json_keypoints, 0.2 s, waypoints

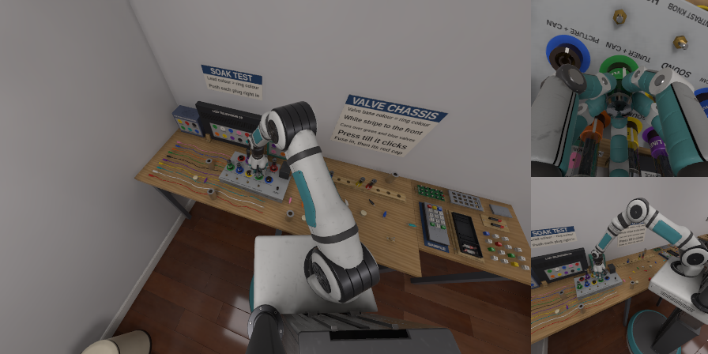R 603 215 102, 0 0 -100, 82 57 0, 22, tips 0 -19 146, 17 -6 147, 11 15 146, -12 15 146, -18 -6 146. Base. Camera 14 188 951, 55 -1 -84, -2 -100 0
{"arm": {"points": [603.3, 215.8, 221.6, 586.3, 203.5, 101.6, 620.5, 227.2, 101.5], "thumb": [0.0, -18.8, 146.0], "index": [17.1, -5.5, 146.5], "middle": [11.3, 14.8, 145.9], "ring": [-11.7, 15.2, 146.2], "little": [-18.3, -5.9, 146.0]}, "base": [0.0, 0.0, 0.000]}

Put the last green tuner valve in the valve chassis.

{"arm": {"points": [603.4, 215.7, 223.2, 584.1, 201.6, 103.2, 623.1, 229.1, 103.2], "thumb": [0.0, -23.1, 145.3], "index": [20.6, -6.6, 146.1], "middle": [13.2, 18.3, 145.4], "ring": [-13.9, 18.6, 145.7], "little": [-22.0, -6.9, 145.5]}, "base": [0.2, -0.2, 0.001]}
